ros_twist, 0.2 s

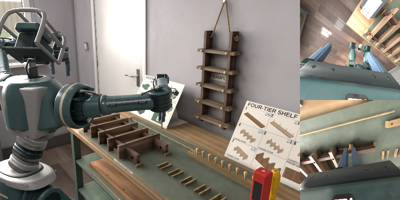R 483 -374 157, 0 -1 -100, -40 -92 1, 12. L 408 254 356, 0 0 -100, 0 -100 0, 110. Base. Camera -692 -939 643, 84 46 -28, 48 -88 0

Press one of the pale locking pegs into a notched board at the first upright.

right_twist: {linear: {x: 0.064, y: 0.229, z: 0.001}, angular: {x: 0.00, y: 0.00, z: 0.00}}
right_gripper: {position: 0.000}
left_twist: {linear: {x: 0.000, y: 0.000, z: 0.000}, angular: {x: 0.00, y: 0.00, z: 0.00}}
left_gripper: {position: 0.110}
cmd_vel: {linear: {x: 0.000, y: 0.000}, angular: {z: 0.00}}
